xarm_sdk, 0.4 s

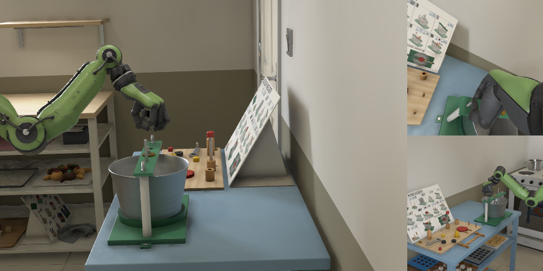R 580 -409 202, 1 0 -100, 62 -79 1, 3, tips 18 33 107, 18 58 108, 6 45 64, -10 42 57. Base. Camera -47 -1831 571, 47 85 -24, 87 -49 -3
arm.set_servo_cartesian([579.8, -408.7, 201.7, 179.7, -0.2, 38.2])
arm.set_gripper_position(30)
arm.move_thumb(17.6, 33.1, 106.6)
arm.move_index(18.5, 58.3, 108.0)
arm.move_middle(6.3, 44.6, 64.2)
arm.move_ring(-10.2, 42.2, 57.4)
base.move(0.0, 0.0, 0.0)

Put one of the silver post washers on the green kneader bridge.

arm.set_servo_cartesian([580.1, -410.2, 197.2, 179.8, -0.3, 38.4])
arm.set_gripper_position(0)
arm.move_thumb(18.2, 36.9, 104.6)
arm.move_index(19.3, 53.4, 105.6)
arm.move_middle(6.3, 44.7, 64.1)
arm.move_ring(-10.1, 41.5, 57.8)
base.move(0.2, 0.0, 0.0)
